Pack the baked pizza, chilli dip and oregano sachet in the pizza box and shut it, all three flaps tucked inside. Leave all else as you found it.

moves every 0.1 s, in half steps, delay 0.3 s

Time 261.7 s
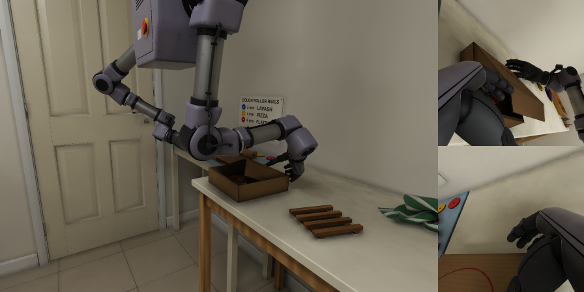C512 R557574477447555564585533542081t515498624i525594626m505595625r485595621l462593607e485534406 L471555494535502406410472466090t515506624i525401625m505401625r485401622l461403606e375492526

L508490452484492528500
L519488447484494528500
Rt500501500 L534486443484496528500
L542486441487498527500
L550488437485500529500
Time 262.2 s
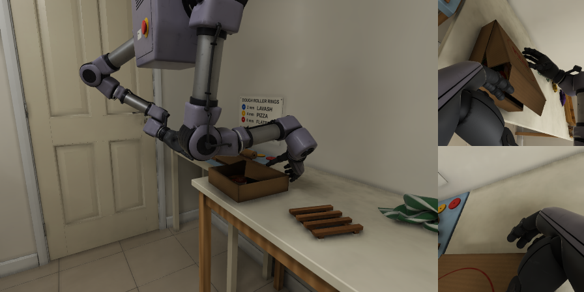C512 R557573477447555565585533542081t515498624i525594626m505595625r485595621l462593607e485534406 L470552483544498410424445465090t515506624i525401625m505401625r485401622l461403606e368488509

L546490442487500527500
R500500500 L529494464492500519500
hold
hold
hold
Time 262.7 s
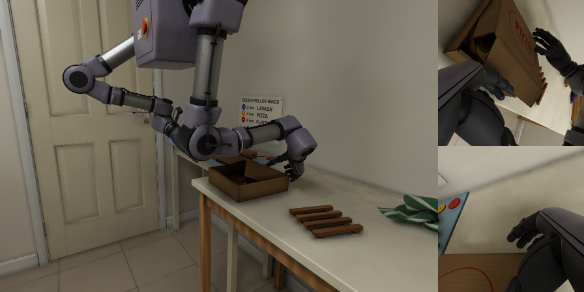C512 R557573476447555565585532542081t515499624i525594626m505595625r485595621l462593607e485534406 L481549469546497411440426471090t515506624i525401625m505401625r485401622l461403606e381496465

hold
hold
Rt500502500r500499500l500499500 L509506504
R498500499t500507501i500498500m500498500r500498500l500498501 L517512507
Rt500515501i500494501m500496500 L520518509
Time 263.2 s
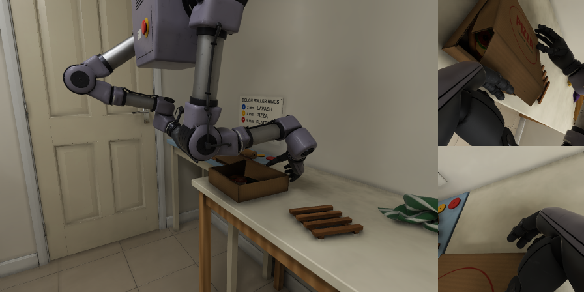C512 R557573476447555565585532542081t515499624i525594626m505595625r485595621l462593607e485534406 L481549469546498411440425471090t515506624i525401625m505401625r485401622l461403606e381496464

Rt500523500i499489501m500493500r500498500 L514520507
R498502499t500523498i499488500m500493499 L512522508500498500500
R498502499499500502500t500510499i500492500m500495500r500496501 L511524505503498499500
Rt500497500i500500499m500499500r500497501 L513524506504498498500
Rt499487500i500500499m500495500r501489500l501494501 L512524503507496497500i500497500
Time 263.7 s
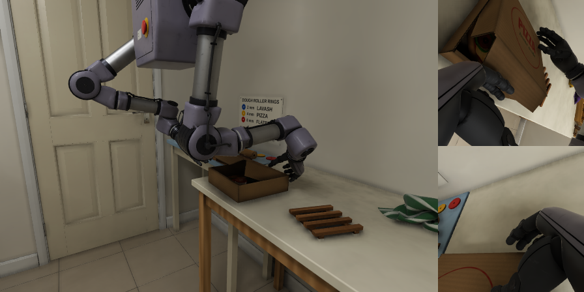C512 R557573476447555565585532542057t516516625i524586627m505590625r485594621l463592608e485534406 L484553470545498411440425471089t515506624i525402625m505401625r485401622l461403606e384500465

R496502499500500500500t499486500i500504499m500498500l500498501 L512524503507496497500
R497502498501500498500t500486500i501506500m500503500r501492500 L513524502508494496500i500495499
R496502499502500497500t500488500i501509500m500508500r500497501l499503499 L512524503509494494500
R496502499501498496500t500490500l500502499 L513524502510494492500i501493498
R494502501502498494500t499492500 L512524503512496493500i501492498
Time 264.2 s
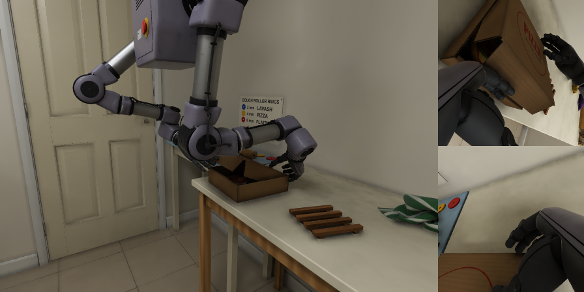C512 R557574476447555564585532542060t515510624i524585625m505585625r485591621l463589609e485534406 L488560472549501413439428466088t515506624i525405627m505400625r485401622l461403606e388504464

R494502501502500494500m500501500 L512522503510496492500i501491498
L508514503506496494500i501492498
R496502499 Li501492498
hold
Rt499501500 Li501494498
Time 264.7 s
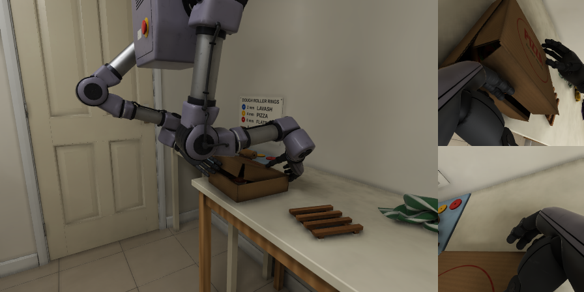C512 R556574476450557565586527543078t515499624i525591625m505592625r485593622l463588609e483534406 L490566472552504415437435458090t515506624i525402626m505400625r485401622l461403606e391506463

hold
R497502501500500500500r500495500 L502500501
R492504497503502492500t499502499 L504502508497504508500
R489506495507504486500t499503499 L507506514493506514500
R487510494511504481500r500495500 L500504510494504513500
R489512495512502479500t497502500i500501500m500501500l499504499 L493502500497502505500i500497499
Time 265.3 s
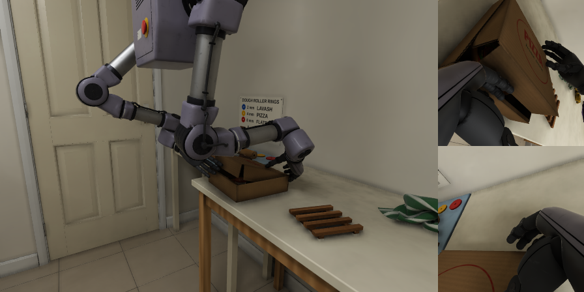C512 R556574476450557565586527543078t515499624i525591625m505592625r485593622l463588609e482533405 L490566472553505415437435458091t515506624i525400625m505400625r485401622l461403606e391506463

R489514495513502477500t496502501 L483500493
R488514497512502479500 L475498490499500497500i500499500
R492510497510502482500t495502500 L476494489503500492500
R497506498509502487500t497500500i500501500m500501500r500498500l500502499 L477494487505500489500i500502501
R498508499509500487500r500499500 L479490488506500487500i500504501
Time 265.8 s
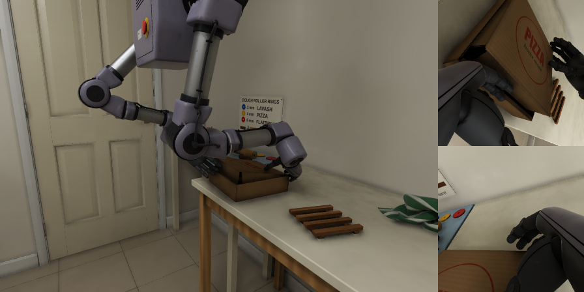C512 R555576475460558571590510543077t517500624i525592625m505593625r485592622l463591608e477532401 L489567473550506413441429461091t515506624i526399625m505401625r485401622l461403606e391507464

R498508499507500486500i500501500 L482490490506500487500
R498506499505500489500r500501501 L489492495504500491500
Rt498500500r500503500l500499501
hold
Rl500499500
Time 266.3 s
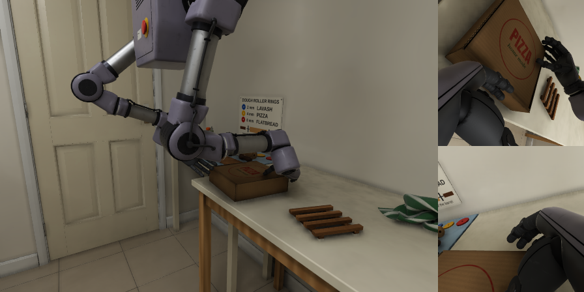C512 R554577475469557576590493542078t515500624i525593625m505594625r485590621l462593607e475532397 L484565470550505414434438458090t515506624i525400625m505401625r485401622l461403606e385501465

Rr500501500l500501500 L498498503
R501494503 L493490514
R505484503l500500501 L485480529
R509476504l500499500 L481476538
R512472501t501499500 L484474542
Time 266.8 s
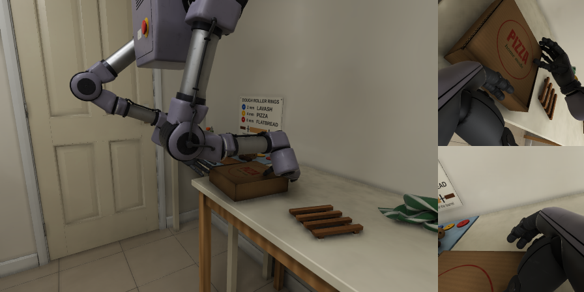C512 R554577475469557576590493542078t516500625i525593625m505594625r485594622l462593607e475532397 L483564471550504414434438458090t515506624i525401625m505401625r485401622l461403606e384501467

R514466490t502499500 L489474548
R516462477 L494474559
R520456460t501500500 L502472569
R526450443 L507470582
R529446428 L513470591
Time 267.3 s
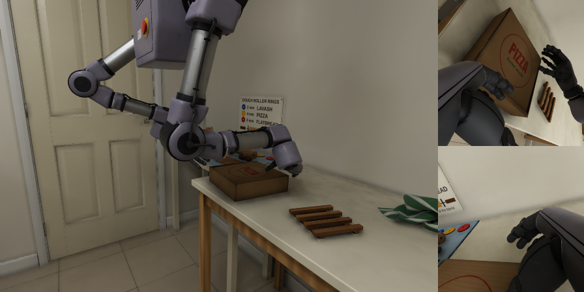C512 R557570474469557576590492542079t514500624i525593625m505594625r485594622l463589609e476532396 L480558482550505414434438458090t515506624i525401625m505401625r485401622l461403606e373497489

R529444421 L515472595
R524452432 L514476579
R520462446 L512482564
R516470458 L511486551
R515472460 L509488547
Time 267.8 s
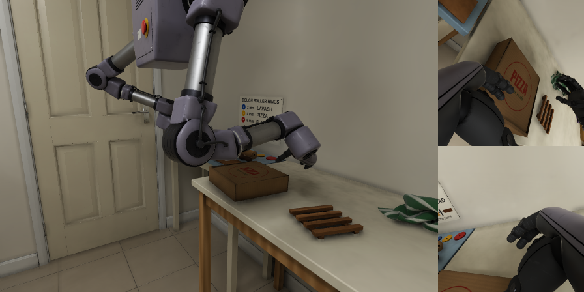C512 R563557457469558576590492542078t515500624i525593625m505594625r485594622l463589609e485528369 L482550504550505414433438458090t515506624i525401625m505401625r485401622l461403606e376484537

R509480472 L508490534
R503492488 L504494515
L499498502
hold
hold
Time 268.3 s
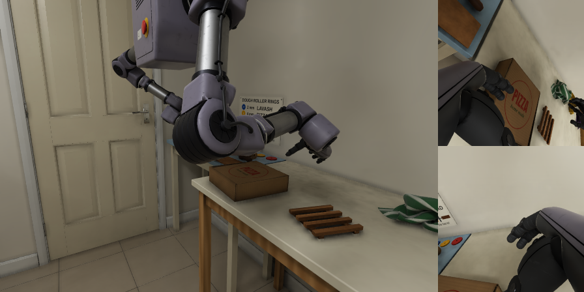C512 R567550448469558576590492542078t515500624i525593625m505594625r485594622l463589609e492521354 L485547515550505414434438458090t515506624i525401625m505401625r485401622l461403606e386474557

hold
R500500500
hold
hold
hold
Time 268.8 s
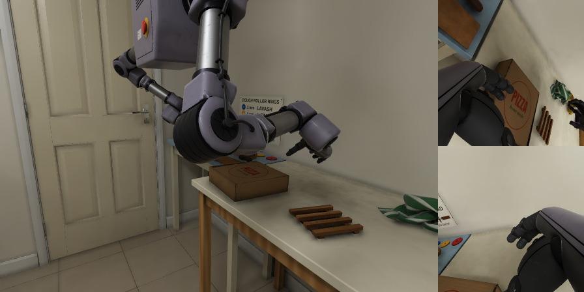C512 R567550448469557576590492542078t515500624i525593625m505594625r485594622l463589609e492521354 L485547515550504414434438458090t515506624i525401625m505401625r485401622l461403606e387474558

hold
hold
hold
hold
hold
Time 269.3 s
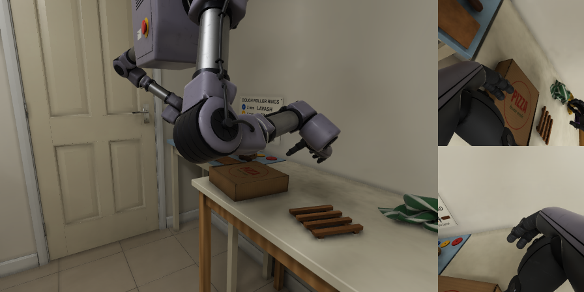C512 R567550448469557576590492542078t515500624i525593625m505594625r485594622l463589609e492521354 L485547515550504414434438458090t515506624i525401625m505401625r485401622l461403606e387474557

done
